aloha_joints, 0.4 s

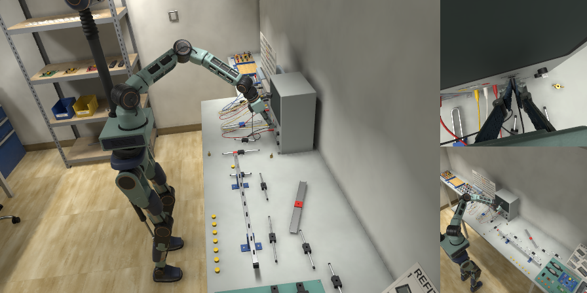R joints -37 66 -48 82 -106 -33 142, 732 83 122, 46 0 -89, -1 -100 0, 11. Torso joints 444. Base. Camera 447 -1410 994, 0 84 -55, 99 -6 -10
[-0.648, 1.154, -0.841, 1.423, -1.849, -0.581, 2.478, 0.08, 0.444, 0.000, 0.000, 0.000]

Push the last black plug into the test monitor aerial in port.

[-0.629, 1.178, -0.836, 1.375, -1.833, -0.561, 2.480, 0.00, 0.444, 0.000, 0.000, 0.000]
